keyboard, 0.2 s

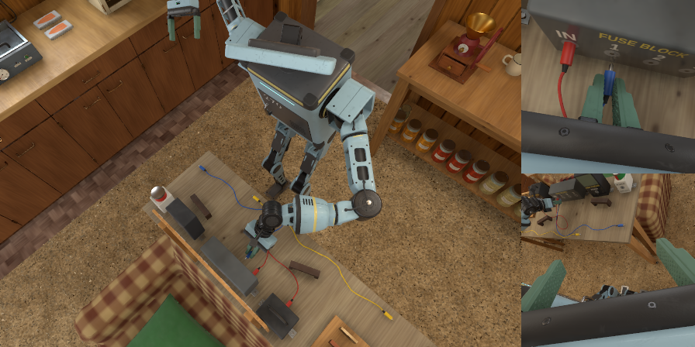R -321 861 1017, -4 66 -75, -88 33 33, 110. L -94 1235 305, -40 82 -42, -72 0 69, 12. Base. Camera 1308, -4 89 46, 100 5 0

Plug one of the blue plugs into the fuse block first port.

L> a5 f9 s6 x11
